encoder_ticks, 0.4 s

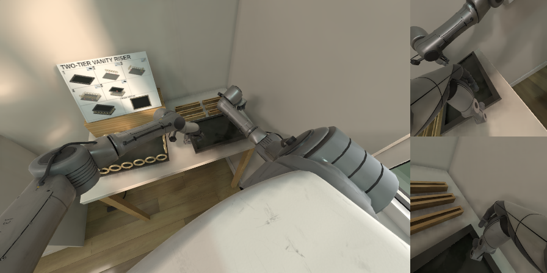R joints 15 35 1 75 -2 -83 76, 563 -653 944, 0 0 -100, 19 -98 0, 18, tips 16 26 122, 18 75 123, 7 47 80, -10 44 71. L joints 72 -1 -84 66 93 -44 -35, 513 -284 976, 0 0 -100, 29 96 0, 18, tips 16 -26 122, 18 -74 123, 7 -47 80, -11 -44 72. Torso joints 932. Base. Head -38 52. Camera 116 -51 1623, 48 -37 -80, -61 -79 0
2217,2441,2058,2906,2021,1106,2915,18,16,26,122,18,75,123,7,47,80,-10,44,71,2873,2031,1092,2800,3106,1553,1650,18,16,-26,122,18,-74,123,7,-47,80,-11,-44,72,932,0,0,2048,1620,2644

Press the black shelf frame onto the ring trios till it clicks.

2218,2441,2058,2907,2022,1105,2914,18,16,26,122,18,75,123,6,47,80,-11,44,71,2848,1999,1080,2735,3123,1564,1591,18,16,-26,122,18,-74,123,7,-47,80,-11,-44,71,931,0,0,2048,1620,2644
